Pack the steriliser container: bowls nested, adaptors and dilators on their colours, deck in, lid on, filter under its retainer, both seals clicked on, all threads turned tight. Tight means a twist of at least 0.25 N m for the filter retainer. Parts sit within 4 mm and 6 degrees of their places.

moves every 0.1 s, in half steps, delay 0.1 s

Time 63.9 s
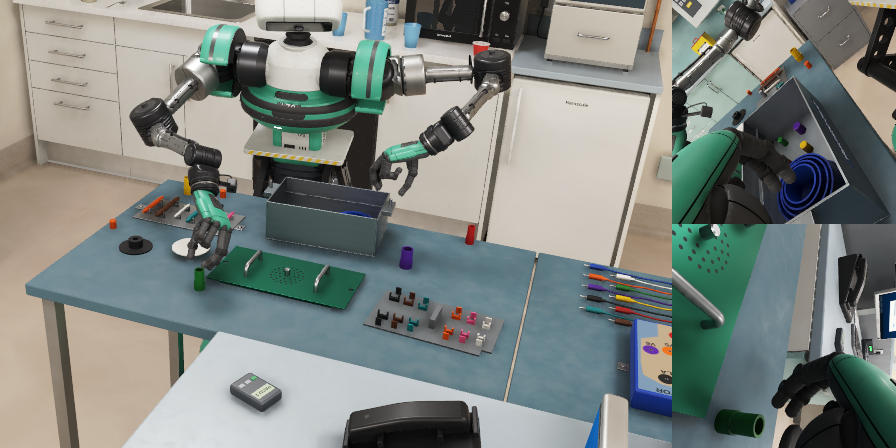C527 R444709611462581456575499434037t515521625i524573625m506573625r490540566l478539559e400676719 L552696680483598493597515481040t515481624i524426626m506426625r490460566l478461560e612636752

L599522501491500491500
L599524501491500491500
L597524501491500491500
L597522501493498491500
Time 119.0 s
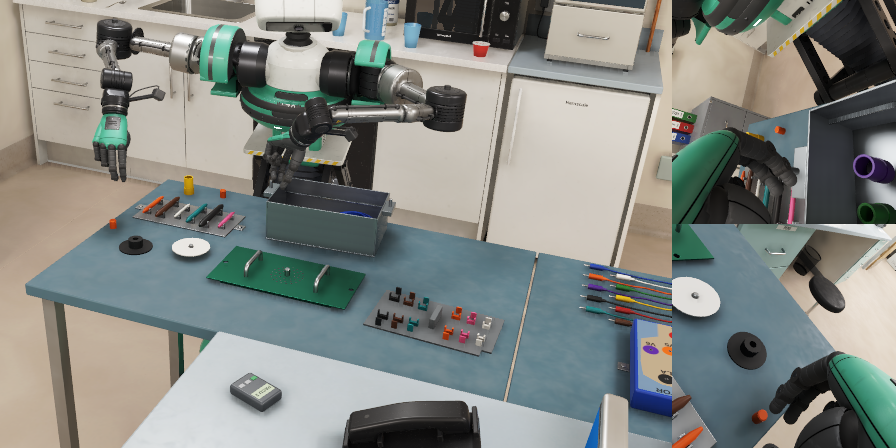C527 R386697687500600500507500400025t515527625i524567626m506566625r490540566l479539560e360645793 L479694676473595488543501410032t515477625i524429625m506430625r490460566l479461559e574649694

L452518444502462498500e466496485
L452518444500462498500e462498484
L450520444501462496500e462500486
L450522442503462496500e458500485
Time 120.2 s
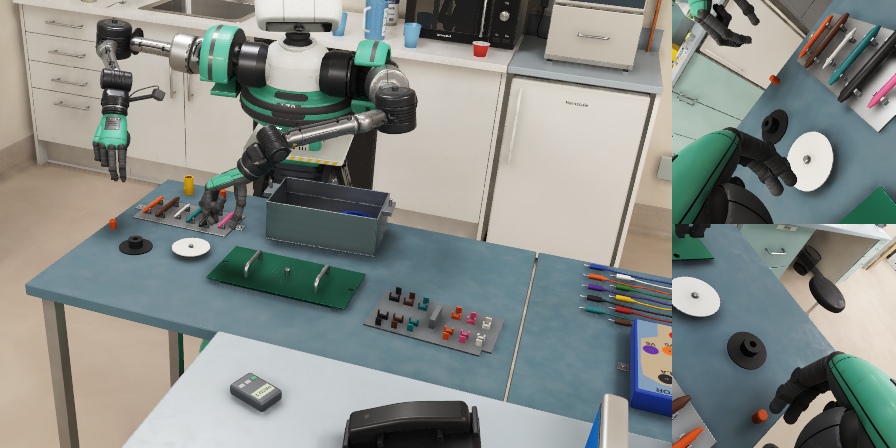C527 R386697687500600500507500400025t515527625i524567626m506566625r490540566l479539560e360645793 L451705642493598480594500465032t515477625i524429625m506430625r490460566l479461559e545649687

hold
hold
L500498500
hold
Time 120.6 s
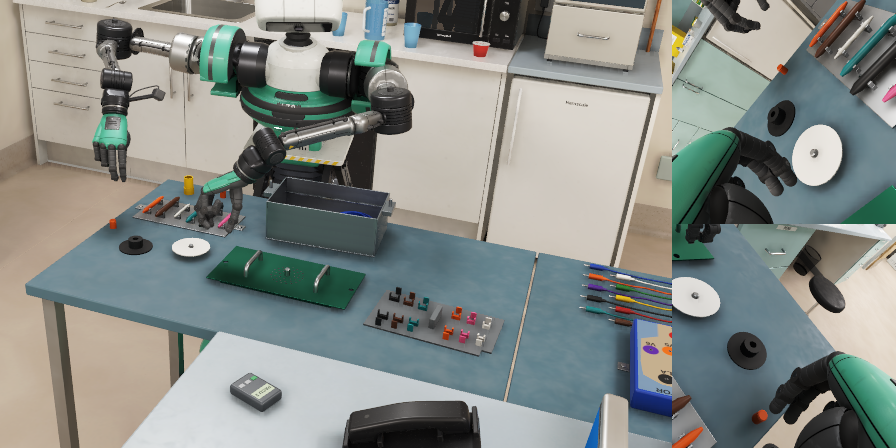C527 R386697687500600500507500400025t515527625i524567626m506566625r490540566l479539560e360645793 L450706641493598480594500467032t515477625i524429625m506430625r490460566l479461559e544649686

B499501498
B497504491
B494508480
B490513469
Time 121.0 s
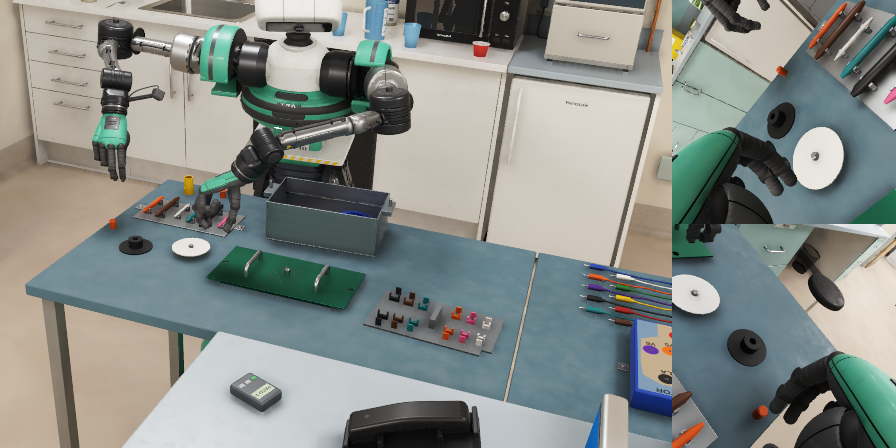C527 R385697691500600500504500400025t515527625i524567626m506566625r490540566l479539560e362645797 L448706643492598480594500465032t515477625i524429625m506430625r490460566l479461559e543649686

B487517459
B484520450
B482524442
B480527435
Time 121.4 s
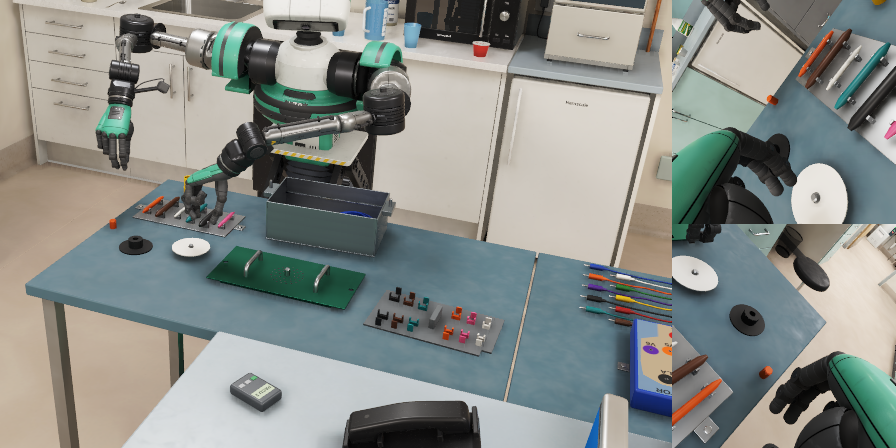C527 R382697712500600500490500401025t515527625i524567626m506566625r490540566l479539560e375645820 L438706655490598481587500452032t515477625i524429625m506430625r490460566l479461559e538649684

B478530429
B477532425
B476533421
B476534419
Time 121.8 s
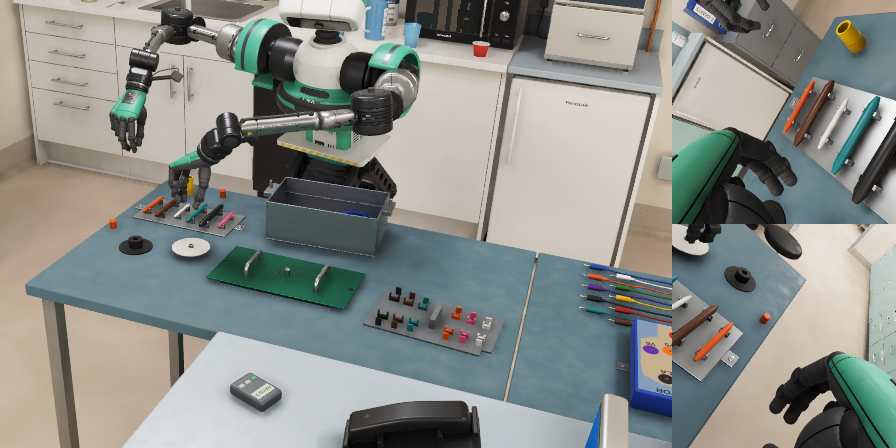C527 R385697743500600500468500405025t515527625i524567626m506566625r490540566l479539560e402645850 L427706675486598484575500433032t515477625i524429625m506430625r490460566l479461559e530649681

B475534419
B476534420
B477532423
B478531427
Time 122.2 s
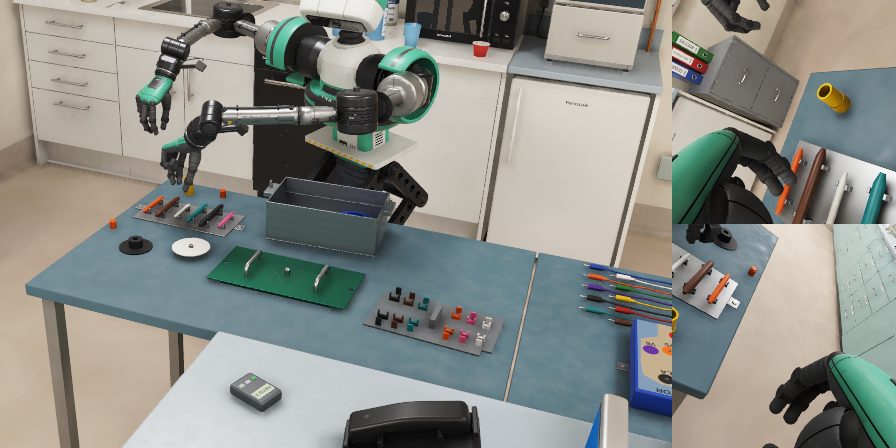C527 R395697776500600500446500416025t515527625i524567626m506566625r490540566l479539560e437645876 L420706700482598488557500418032t515477625i524429625m506430625r490460566l479461559e522649681

B479528432
B481525438
B483522447
B486519456
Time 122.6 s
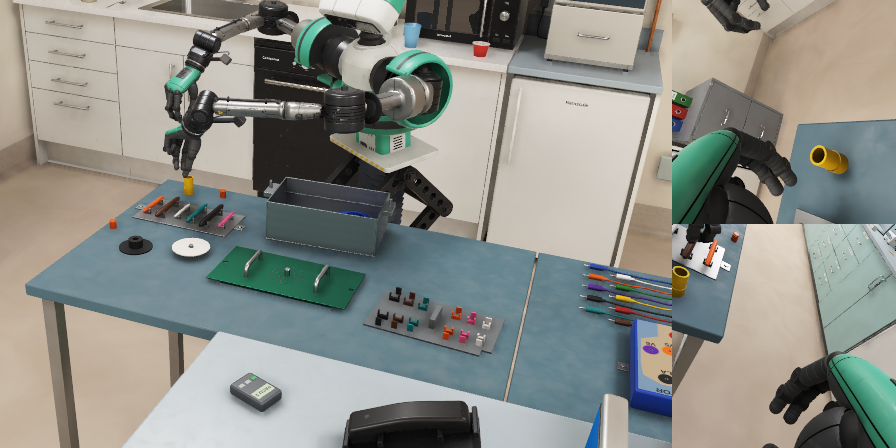C527 R408697798500600500432500427025t515527625i524567626m506566625r490540566l479539560e468645889 L418706720480598491540500409032t515477625i524429625m506430625r490460566l479461559e515649682

B489514465
B492510474
B495506485
hold
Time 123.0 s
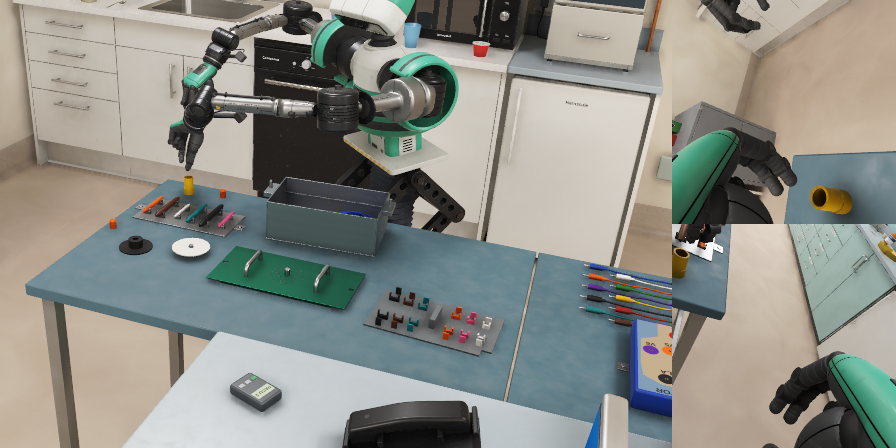C527 R416697807500600500426500433025t515527625i524567626m506566625r490540566l479539560e482645893 L419706728480598493533500406032t515477625i524429625m506430625r490460566l479461559e512649683

hold
hold
hold
hold
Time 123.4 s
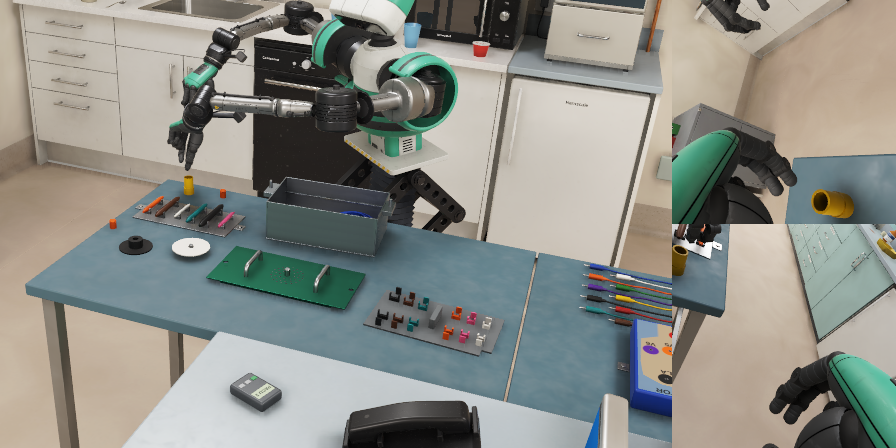C527 R415697807500600500426500433025t515527625i524567626m506566625r490540566l479539560e482645893 L418706728480598493533500406032t515477625i524429625m506430625r490460566l479461559e512649683

L502502500503494496500t500501500i500499500m500499500
L500506502503488492500t500504500i500496500m500496500
L499512504506482487500m500496500
L499514504509478483500
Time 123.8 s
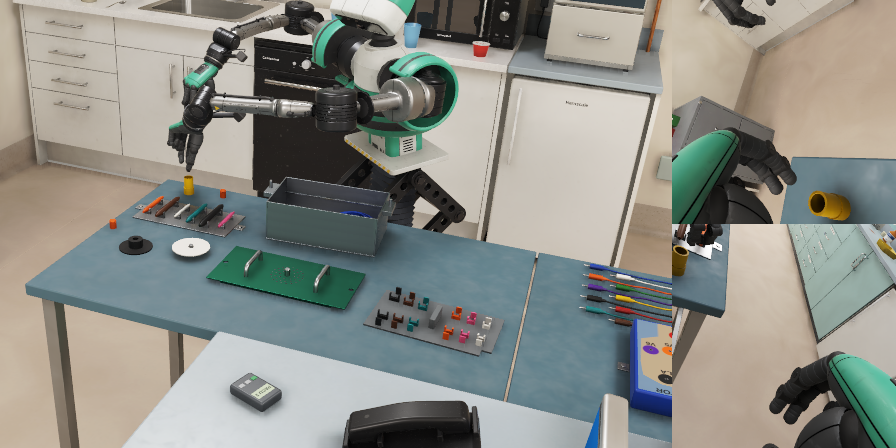C527 R415697807500600500426500433025t515527625i524567626m506566625r490540566l479539560e482645893 L419707728486599494540501408038t515480625i524426626m506427625r490460566l479461559e512649684

L501514504509478483500
L501512504508478485500
L502510502506482489500
L500506502504488490500
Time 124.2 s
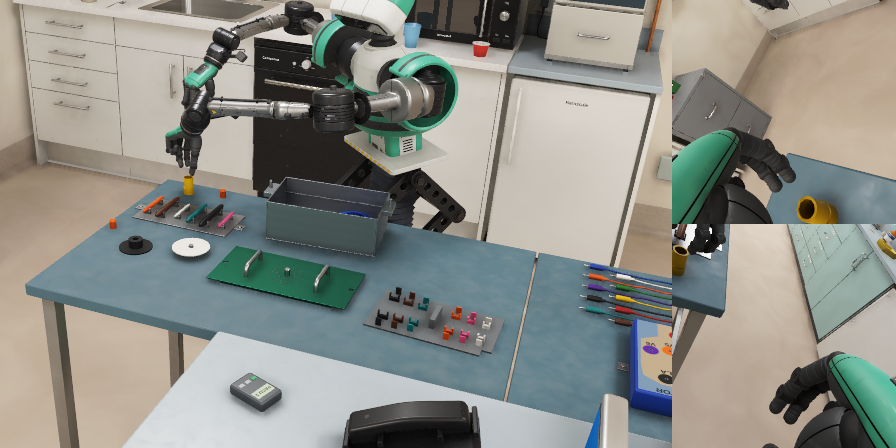C527 R415697807500600500426500433025t515527625i524567626m506566625r490540566l479539560e482645893 L419710729497600499554501416040t515481625i524426626m506426625r490460566l479461559e511650685

L500502500
hold
hold
hold
L500510502t500496500i500501500
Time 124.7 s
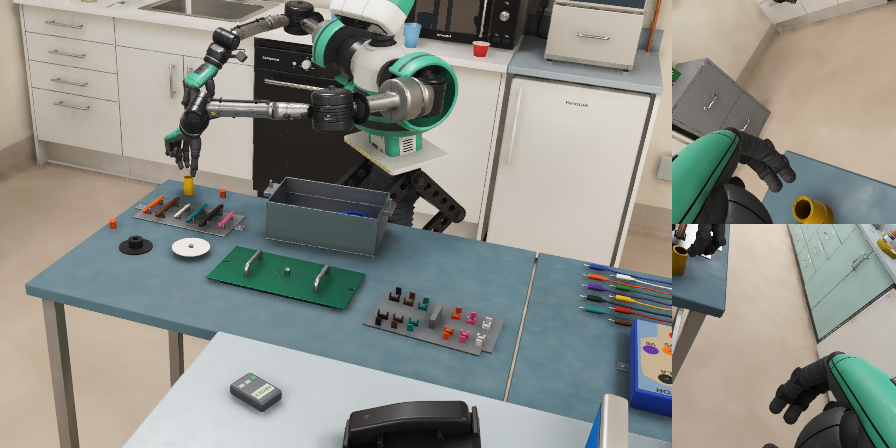C527 R415697807500600500426500433025t515527625i524567626m506566625r490540566l479539560e482645893 L419711729500600500556500417040t515481625i524426626m506426625r490460566l479461559e510650685

L500520502t500491499i499504500m500503500r500500499l500500499
L500528500t500497500i500501500m500501500r501500500l500500501
L500528500t500502500i500501500m500502500l500500501e500510502
L500524500r500500501e500506502
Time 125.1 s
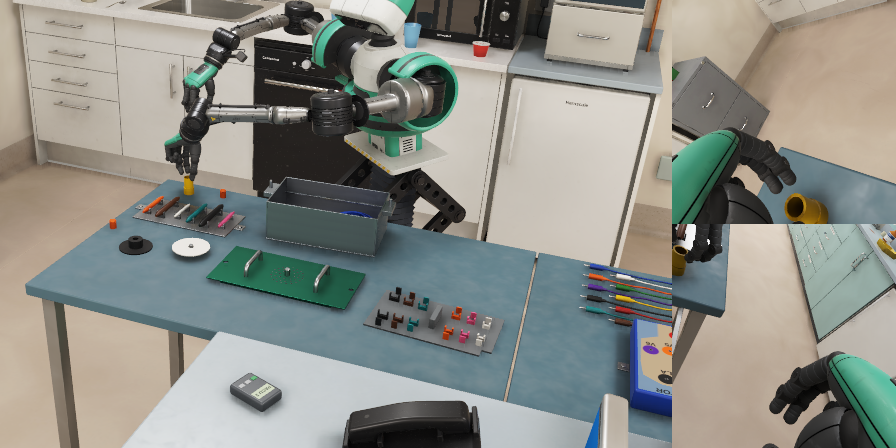C527 R415697807500600500426500433025t515527625i524567626m506566625r490540566l479539560e482645893 L419716730500600500556500417034t515476624i524428626m506427625r491460566l479461560e510653686

L502518500e500506500
L502510500502500500500e500506500
L500504500
hold
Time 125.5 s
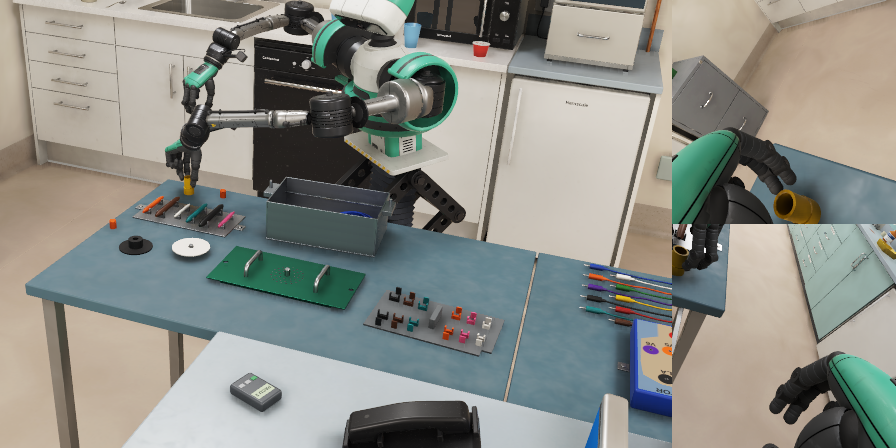C527 R415697807500600500426500433025t515527625i524567626m506566625r490540566l479539560e482645893 L419719730499600501556501417035t515479625i524428626m506428625r490460566l479461560e510654686

hold
Lt500497500i500503500m500502500
Lt500494500i500506500m500504500
Lm500504500
Lt500495500i500506500m500505500
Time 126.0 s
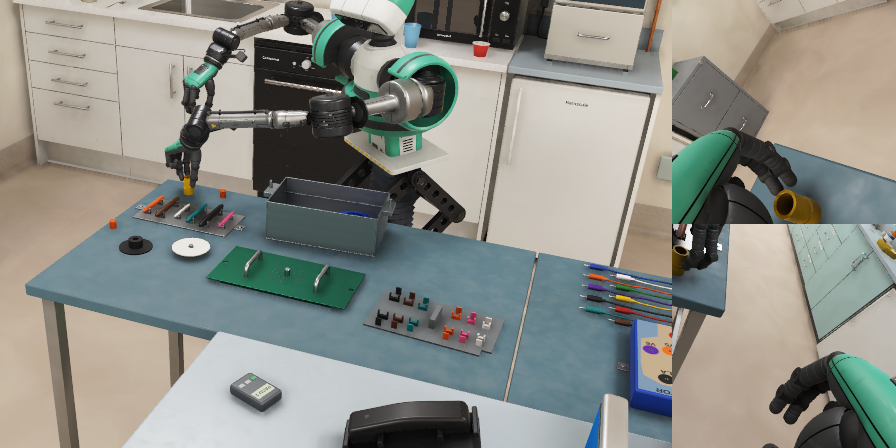C527 R415697807500600500426500433025t515527625i524567626m506566625r490540566l479539560e482645893 L419719730499600500556501417028t515475625i524432626m506431625r490460566l479461560e510654686

Lt500495500i500506500m500505500
Lt500495500i500506500m500505500
Lt500500499i500501500m500505500
Lt500498499i500502499m500501500
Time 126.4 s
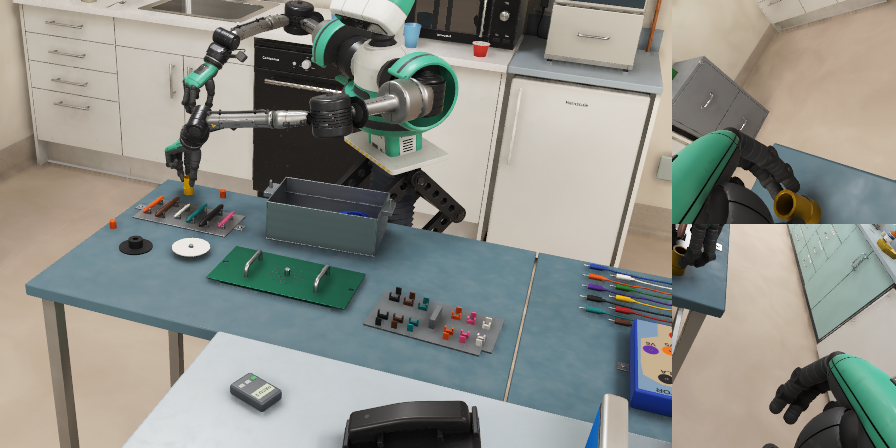C527 R415697807500600500426500433025t515527625i524567626m506566625r490540566l479539560e482645893 L419719730499600500556501417019t515471625i524437626m506436625r490460566l479461560e510654686

Lt501492498i499504499m500501499r500500499l500500499
Lt501487497i499506498m500503498r500500497l501500497
hold
Li499507498m500505498r500500497l501500497
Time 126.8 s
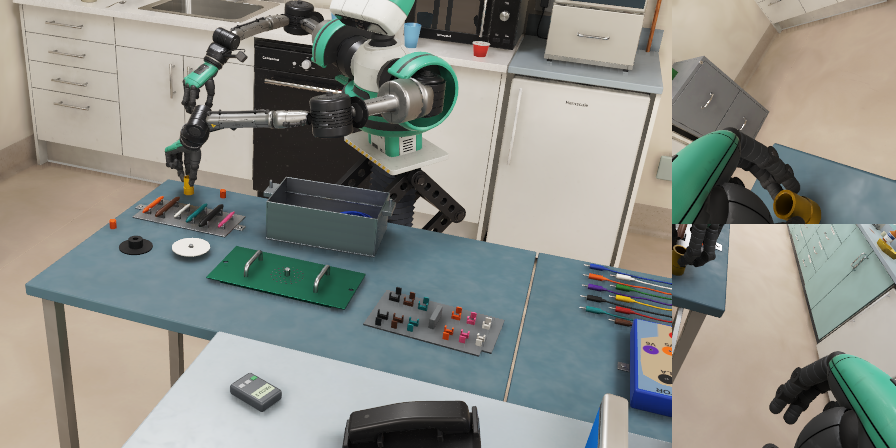C527 R415697807500600500426500433025t515527625i524567626m506566625r490540566l479539560e482645893 L419719730499600500556501417017t515470624i524438626m506437625r490460564l479461558e510654686

L500494500r500500497l501500497
L500476500t502489497r500500497
L502452500r500500497l500500498
L511428496t502488497r500500497l500500498
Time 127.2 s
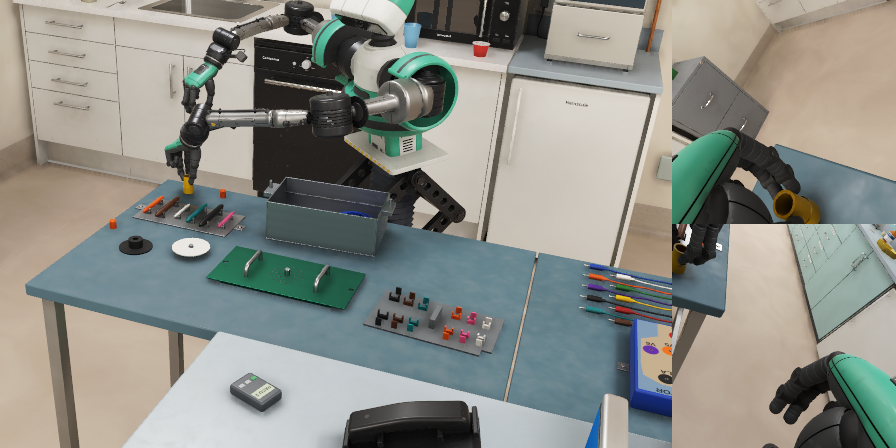C527 R415697807500600500426500433025t515527625i524567626m506566625r490540566l479539560e482645893 L419715730499600500556501417017t514470624i524438626m507437625r490460561l479461555e510652686

L526416488l500500498e524452473
L553428472500502500500r500499498l500499498
L579450460500506500500t502487497i498507498m499506498
L592466454500506498500t503486496i498508498r499499499l500499499
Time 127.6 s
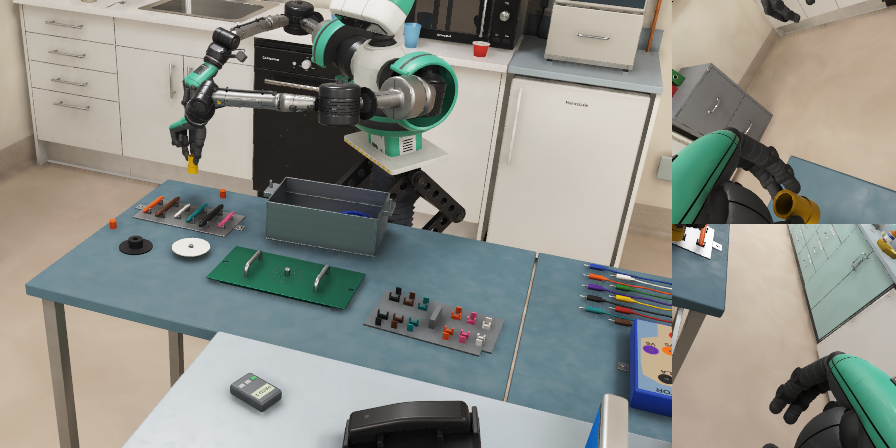C527 R415697808500600500426500433025t515527625i524567626m506566625r490540566l479539560e482645893 L427700726499600500555501416016t514469624i524438626m507437625r491460558l479460552e520644676

L595474450500506498500r499499499l500499499e586482440
L597480450500506498500i499509497
L597480450500506498500t502486496r500499499l500499499
L597480450500506498500
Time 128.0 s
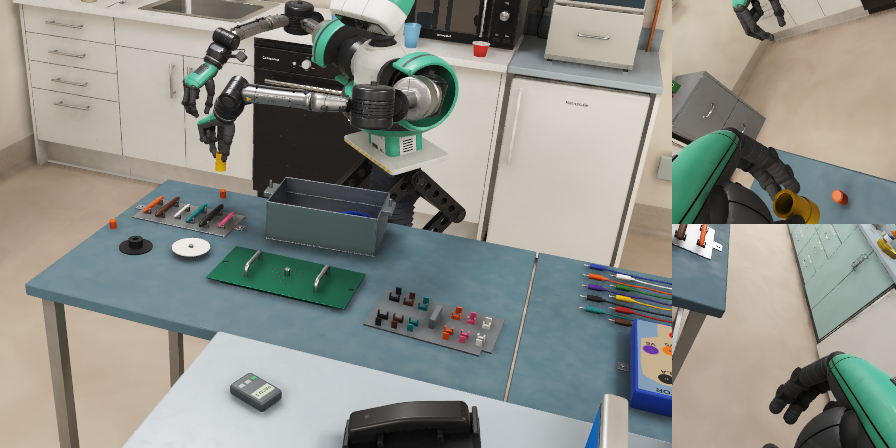C527 R415697807500600500426500433025t515527625i524567626m506566625r490540566l479539560e482645893 L448695715499600500551501414016t515469624i524438626m506437625r490459557l478459551e539641664

L597480450500506498500e594500468
L597480450500506498500r500499499e597504475
L597480450500508498500e598510481
L599480451500508498500e597510489
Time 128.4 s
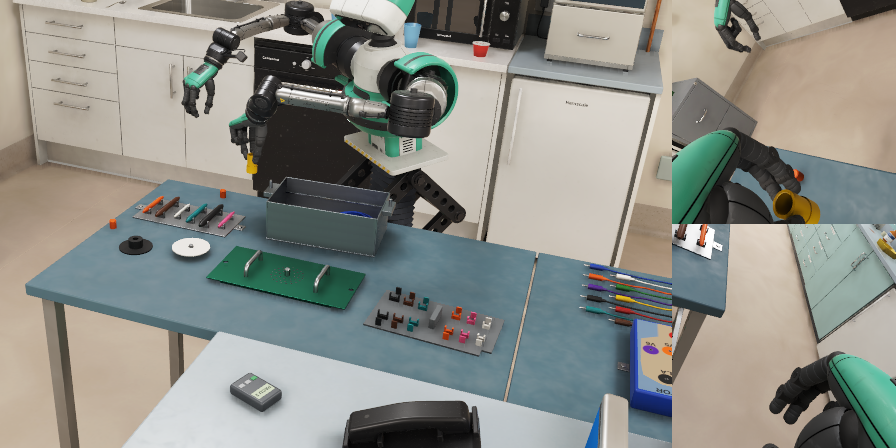C527 R415697807500600500426500433025t515527625i524567626m506566625r490540566l479539560e482645893 L468690705499600500548501412016t515469624i524439626m506437625r490458556l478458551e560643659

L599480451500506498500
L597478450500506498500
L597482450500506498500
L595496450500506498500
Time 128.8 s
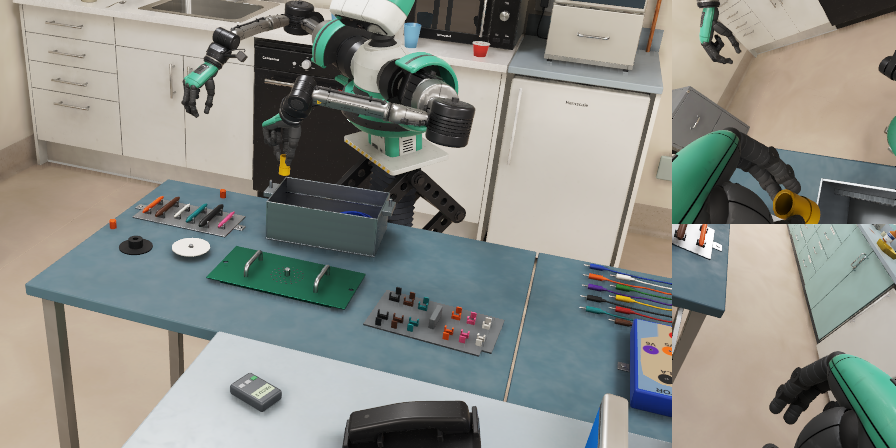C527 R415697807500600500426500433025t515527625i524567626m506566625r490540566l479539560e482645893 L489685695498600500544501410016t515469624i524439626m506437625r490457556l478458551e581646659

L586514455500506498500
L562546467
L533574481
L511588492500502498500
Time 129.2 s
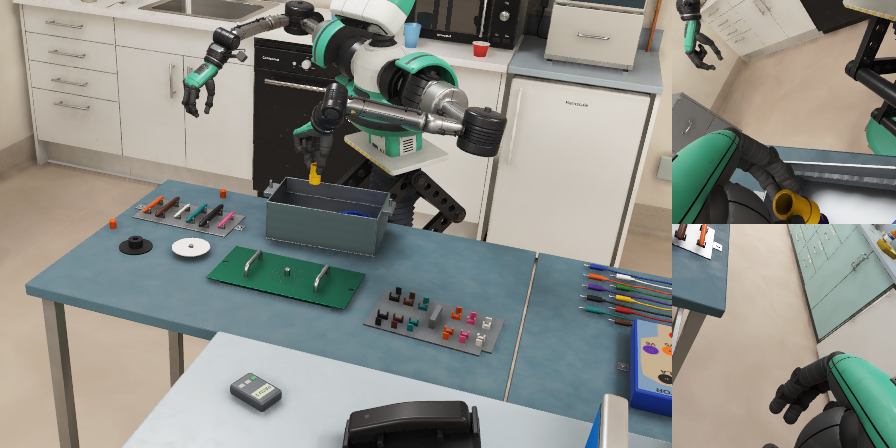C527 R415697807500600500426500433025t515527625i524567626m506566625r490540566l479539560e482645893 L504691687499600501541501409016t515469624i524439626m506437625r490457556l478458551e594651663

L503584496
L500568500
L500546500
L500524500
